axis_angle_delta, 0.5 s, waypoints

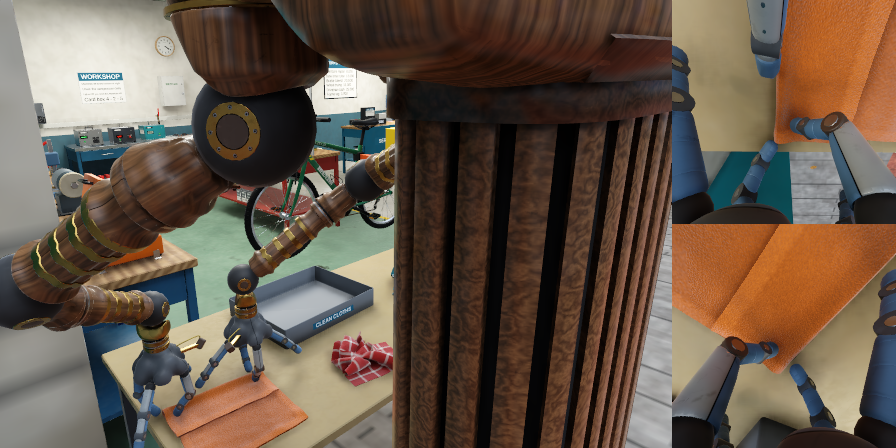R 662 -38 24, 0 0 -100, 98 -18 0, 31, tips 0 -25 179, 146 0 157, 0 26 179, -146 0 157. L 674 202 23, 0 0 -100, -71 -71 0, 33, tips 0 25 178, 145 0 158, 0 -27 179, -146 0 157. Base. Camera -329 498 789, 72 -63 -29, -66 -75 -3

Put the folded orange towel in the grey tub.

right position: -0.6 0.1 0.0; gripper: 1.2; thumb: 0.0 1.0 0.0; index: 0.0 0.0 0.0; middle: 0.0 -1.1 -0.1; ring: 0.0 0.0 0.0
left position: -0.5 -0.5 -0.2; rotation: 0.86 -0.51 -0.05 0.1; gripper: 1.7; thumb: 0.0 -0.8 0.1; index: 0.0 0.0 0.0; middle: 0.0 0.9 0.0; ring: 0.0 0.0 0.0
base: 0.0 0.0 0.0
